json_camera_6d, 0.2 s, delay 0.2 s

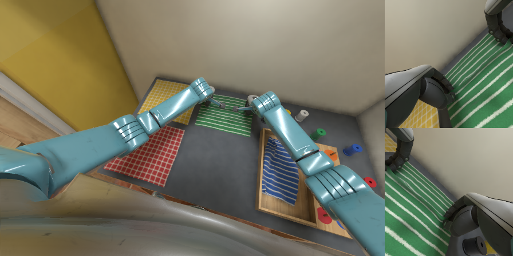R 254 -69 716, 1 50 87, 28 -83 48, 0, tips 16 44 120, 21 58 123, 4 59 122. L 74 -113 743, 1 50 86, -28 83 -48, 1, tips 16 -43 120, 20 -58 123, 4 -61 123. Base. Camera 1366, 0 -53 -85
{"right": {"position": [0.254, -0.069, 0.716], "rotation": [-0.960, -0.236, 0.150, 0.280, -0.834, 0.475], "gripper": 0.000, "thumb": [0.016, 0.044, 0.120], "index": [0.021, 0.058, 0.123], "middle": [0.004, 0.059, 0.122]}, "left": {"position": [0.074, -0.113, 0.743], "rotation": [0.960, 0.235, -0.149, -0.278, 0.832, -0.480], "gripper": 0.001, "thumb": [0.016, -0.043, 0.120], "index": [0.020, -0.058, 0.123], "middle": [0.004, -0.061, 0.123]}, "base": [0.000, 0.000, 0.000]}

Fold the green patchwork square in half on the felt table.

{"right": {"position": [0.254, -0.069, 0.715], "rotation": [-0.960, -0.236, 0.150, 0.280, -0.834, 0.475], "gripper": 0.005, "thumb": [0.015, 0.038, 0.123], "index": [0.021, 0.059, 0.124], "middle": [0.004, 0.061, 0.125]}, "left": {"position": [0.074, -0.113, 0.743], "rotation": [0.960, 0.235, -0.149, -0.278, 0.832, -0.480], "gripper": 0.023, "thumb": [0.015, -0.028, 0.124], "index": [0.022, -0.066, 0.126], "middle": [0.004, -0.065, 0.125]}, "base": [0.000, 0.000, 0.000]}
